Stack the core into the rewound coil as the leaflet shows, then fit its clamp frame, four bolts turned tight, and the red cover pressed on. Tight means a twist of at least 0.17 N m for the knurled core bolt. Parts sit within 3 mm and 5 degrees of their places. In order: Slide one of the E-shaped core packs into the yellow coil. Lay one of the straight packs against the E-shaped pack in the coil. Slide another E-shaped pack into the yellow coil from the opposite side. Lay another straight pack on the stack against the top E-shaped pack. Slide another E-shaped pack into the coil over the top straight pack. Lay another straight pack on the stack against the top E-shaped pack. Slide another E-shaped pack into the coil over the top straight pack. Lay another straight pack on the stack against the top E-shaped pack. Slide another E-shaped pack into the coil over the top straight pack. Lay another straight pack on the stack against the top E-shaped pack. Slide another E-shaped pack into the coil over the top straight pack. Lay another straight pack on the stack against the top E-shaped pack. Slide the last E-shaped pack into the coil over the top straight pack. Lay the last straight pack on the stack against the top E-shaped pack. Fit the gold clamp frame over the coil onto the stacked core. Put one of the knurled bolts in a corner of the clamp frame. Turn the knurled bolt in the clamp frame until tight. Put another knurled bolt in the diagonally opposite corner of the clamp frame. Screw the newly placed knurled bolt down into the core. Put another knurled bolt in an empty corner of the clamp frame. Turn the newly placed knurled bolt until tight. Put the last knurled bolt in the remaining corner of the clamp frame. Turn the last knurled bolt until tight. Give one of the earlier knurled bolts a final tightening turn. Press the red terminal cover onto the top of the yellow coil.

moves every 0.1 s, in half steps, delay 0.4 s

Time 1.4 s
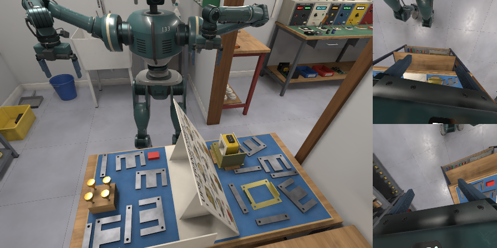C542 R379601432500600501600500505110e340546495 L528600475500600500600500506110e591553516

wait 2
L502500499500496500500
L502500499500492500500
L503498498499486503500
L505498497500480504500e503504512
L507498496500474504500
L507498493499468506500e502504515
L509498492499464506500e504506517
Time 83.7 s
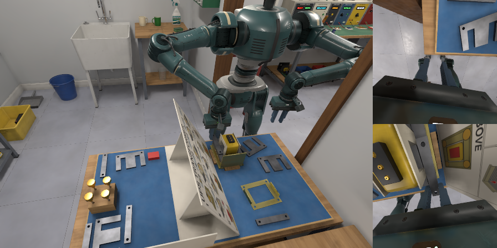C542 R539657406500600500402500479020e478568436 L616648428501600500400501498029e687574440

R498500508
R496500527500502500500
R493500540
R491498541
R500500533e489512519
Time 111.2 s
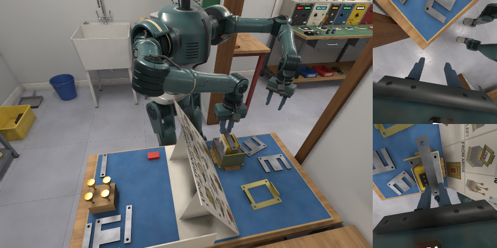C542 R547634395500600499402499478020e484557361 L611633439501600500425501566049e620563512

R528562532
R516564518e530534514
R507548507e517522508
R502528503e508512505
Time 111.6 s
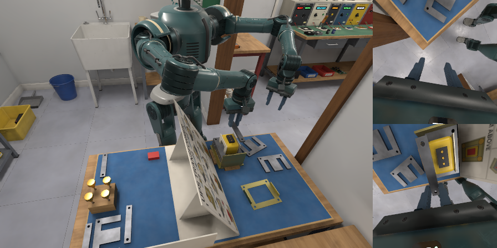C542 R558641409499600499402499479020e502561366 L611633439501600500425501566049e620563512

R500510500e500504500
R500502500
hold
hold
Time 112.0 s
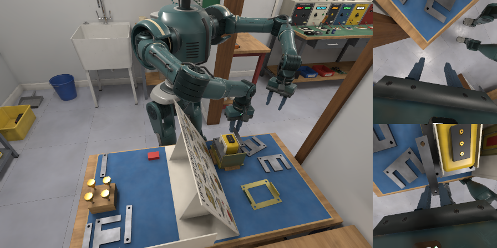C542 R561651412500600500402500479020e506567369 L611633439501600500425501566049e620563512

hold
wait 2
R491504496500502500500
R484508494
R486512492
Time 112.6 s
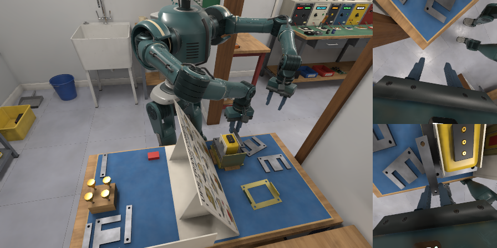C542 R561651412500600499402500479020e506567369 L611633439501600500425501566049e620563512

R490514495
R493512497
R499510498
R499506498
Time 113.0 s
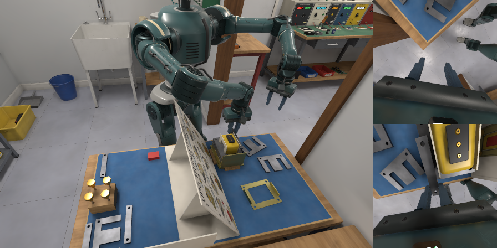C542 R558653411500600500402500480020e505568367 L611633439501600500425501566049e620563512

hold
hold
R500500500500500500510
R500500500500500500507
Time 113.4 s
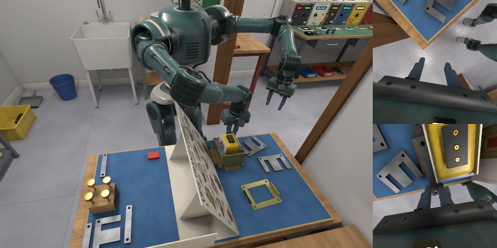C542 R558655410500600500402500479020e504569367 L611633439501600500425501566049e620563512

hold
hold
R496500509
R494500525
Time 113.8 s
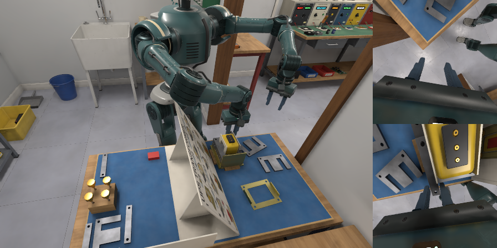C542 R557655410500600500402500479028e504569367 L611633439501600500425501566049e620563512

R491498539
R492498543
R487502532
R479504511
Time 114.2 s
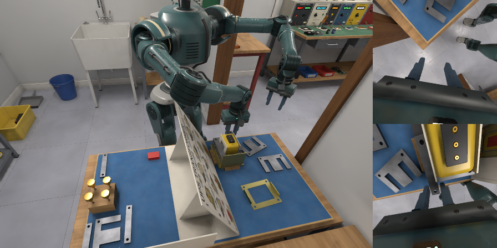C542 R557655413500600500402500479027e505569368 L611633439501600500425501566049e620563512

R477504491
R492502477
R503500472e488488493
R507500470e488488493
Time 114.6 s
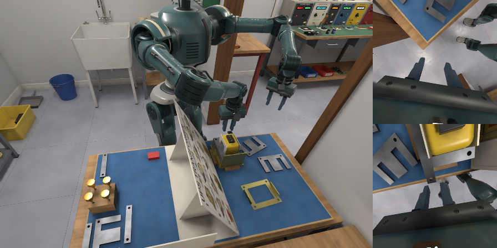C542 R553656419500600500402500479027e507570369 L611633439501600500425501566049e620563512

R505500471
R504500476
R505500482
R504500488
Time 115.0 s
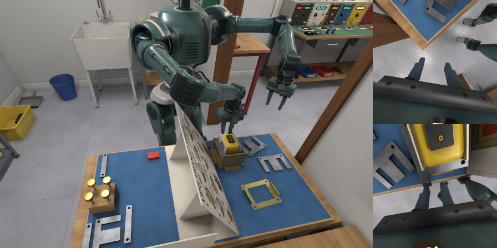C542 R553656414500600500402500479027e503568367 L611633439501600500425501566049e620563512

R502500492
hold
hold
hold
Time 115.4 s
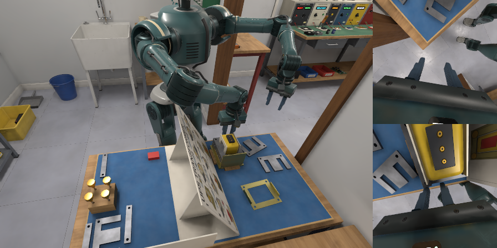C542 R554656410500600500402500479027e502568366 L611633439501600500425501566049e620563512

R495488510 L491510487500518500500
R486476519 L480522472500542500500
R466464510500504500500 L470534457500564500500
R445458492500508500500 L461542446500582500500
R437452472500508500500 L456546438501592497500
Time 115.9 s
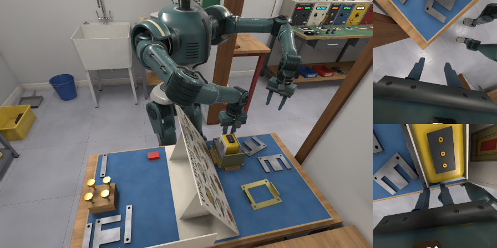C542 R554656409500600500402500479027e501568366 L611633439501600500426501567049e620563511

R439446456500508500500 L455548436501594497500
R450444440 L456548438500594500500
R461444428501502502500e409468487 L456548438500594500500
R466448424501502502500e416472494 L459548439499594498500
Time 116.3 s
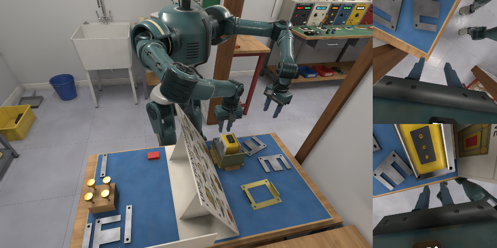C542 R545647410500600500401500483027e491562362 L604641429501600500469500595049e617569498

R467448422 L459546439499592498500
R466446420 L464540447500580500500
R468446421 L471530459500562500500
R469448422498502501500 L482520476499540498500
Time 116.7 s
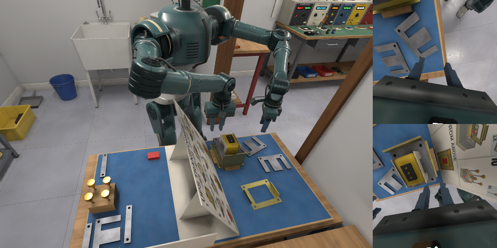C542 R535635396500600500401500486027e472556359 L595652415501600501537499593049e610575483

R471450421 L491510487497522499500
R472452418500500500500 L497504495498510501500
R473452417
R472454416e470492509
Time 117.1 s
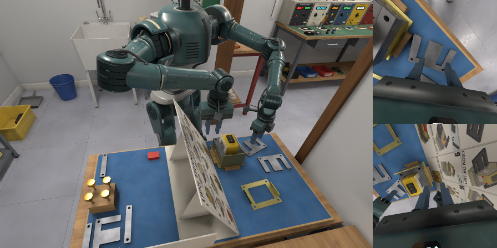C542 R527622377500600500401500487027e455554360 L587660404501600501581499558049e603581473

R474454415498498501500
R475454416
R474454415500498500500
R468458416
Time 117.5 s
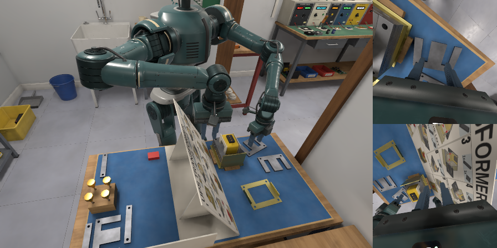C542 R521612359500600500401500488027e446554362 L587661404501600500584499554049e602581473

R461462420
R445472428498496501500
R431482437
R426500447500494500500
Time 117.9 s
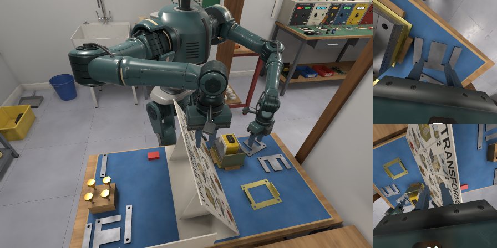C542 R516603343500600500401500486027e443553363 L587661404501600500584499555049e602581473

R431520459500492500500
R436546470498490501500
R441566478498488501500
R440578481500486500500
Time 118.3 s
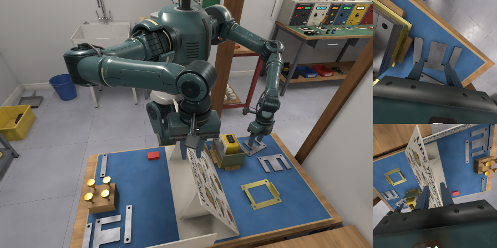C542 R502598327500600500401500483027e438555365 L587661404501600500584499555049e602581473

R443580484500486500500
R442582487498490501500
R445582492500492500500
R448586497
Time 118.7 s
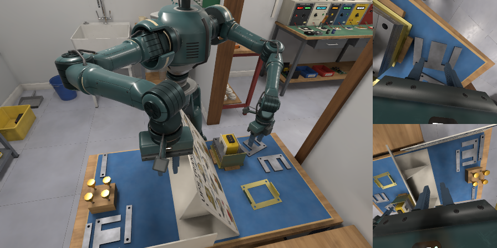C542 R490609322499600500403500476027e430561368 L587661404501600500584500555049e602581473

R451588501
R452588502497500499500
R451588505497502499500
R447592510500510500500
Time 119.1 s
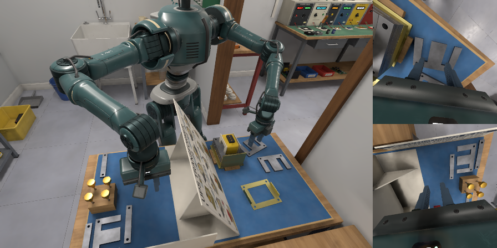C542 R478626319500600500405500468027e423566372 L587661404501600500584500555049e602581473

R445594511500516500500
R453578511498518501500
R466556510498518501500
R481532507
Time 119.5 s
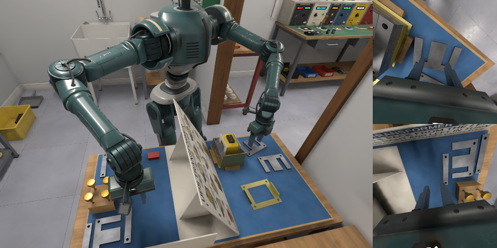C542 R467646320500600500405500469027e419569375 L587661404501600500584499555049e602581473

R494510502499504498500
hold
R500498500500500500500
L500502500
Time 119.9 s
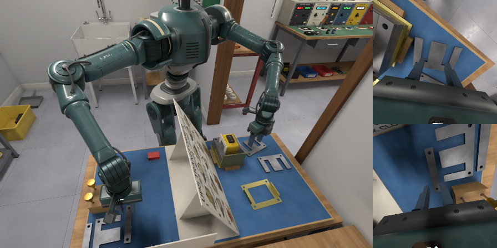C542 R458661323499600500402499481027e418570375 L587661404501600500584499555049e602581473

L502512499502500499500
L503522498
L502526499
L502528499
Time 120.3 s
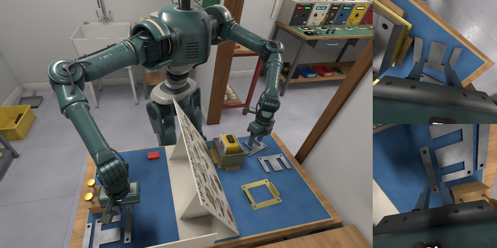C542 R458662323500600499402500482027e418570376 L587661404501600500584499555049e602581473

L500522500
L500514500500500500500
L500508500
hold
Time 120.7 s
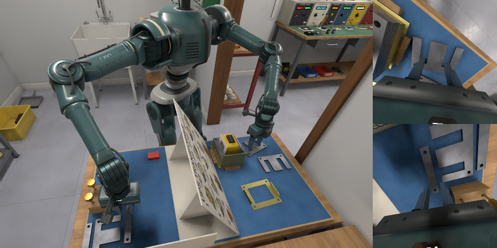C542 R458662323500600499402500482027e418570376 L587666404501600501584499555049e600584472

hold
L500500500500500500478
hold
hold
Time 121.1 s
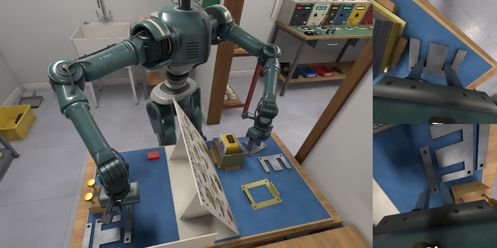C542 R458662323500600499402500482027e418570376 L587668404501600501584499555049e600585472

hold
hold
hold
L500478500500498500500
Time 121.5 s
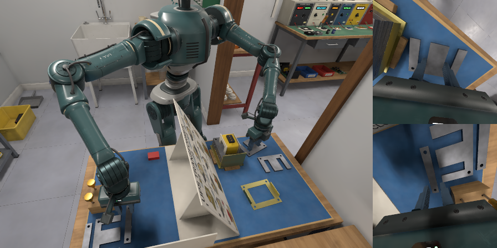C542 R458662323500600499402500482027e418570376 L587668404501600501584499555040e600585472

L502456503500492500500
L510444508500478500500
L517448515500462500500
L519450519500446500500
L517450520500434500500e522466519
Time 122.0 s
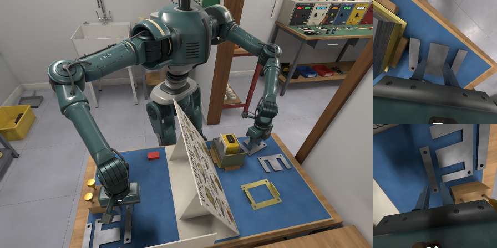C542 R458662323500600500402500482027e418570376 L587664404501600501582499557039e601583472

L505460508500432500500e512472511
L491470494500432500500e497484492
L474480474500432500500e483494477
L461488461500434500500e471500462
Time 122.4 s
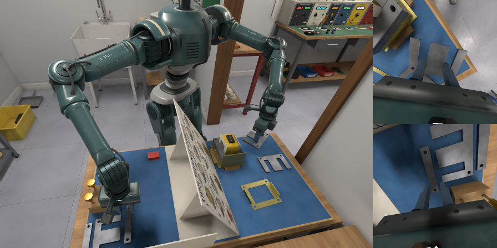C542 R458662323500600499402500482027e418570376 L591654408501600501555498583039e606576477

L453494456500438500500e464504459
L458496460498450501500e466504462
L471498473498466501500e477502475
L484500486500480500500e486500485
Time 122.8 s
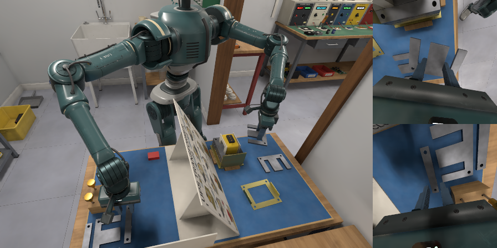C542 R458662323500600499402500482027e418570376 L586649403501600501508499600039e603575473

L494498494
hold
hold
hold
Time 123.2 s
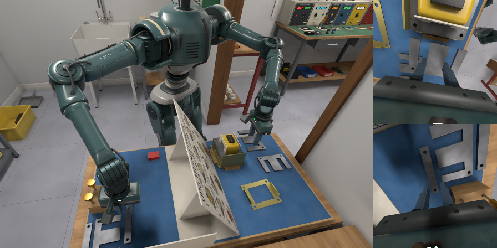C542 R458662323500600499402500482027e418570376 L580649397501600501480499598039e597575467

hold
L500496500
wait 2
L485508495500498500500
L470516491
L466512491
L471502492
L472498494
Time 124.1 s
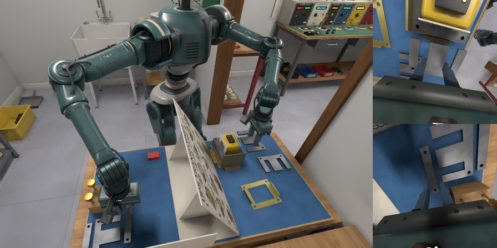C542 R458662323500600499402500482027e418570376 L579649396501600501479499598039e596576466

L470498493
L470496493
L467498493
L471500495
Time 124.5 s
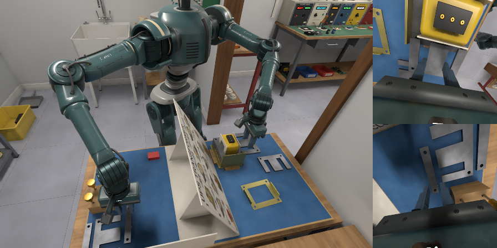C542 R458662323500600499402500482027e418570376 L573652395501600501479499598039e593577463

L476500496
L487500499
hold
L500498500
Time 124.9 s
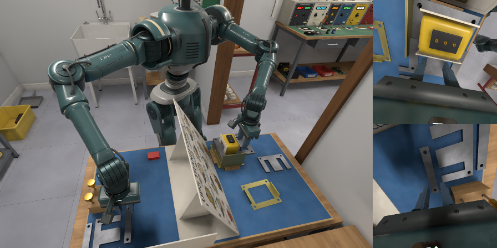C542 R458662323500600499402500482027e418570376 L566652393501600501479499598039e590577460

hold
L500500500500500500510
L500500500500500500507
hold
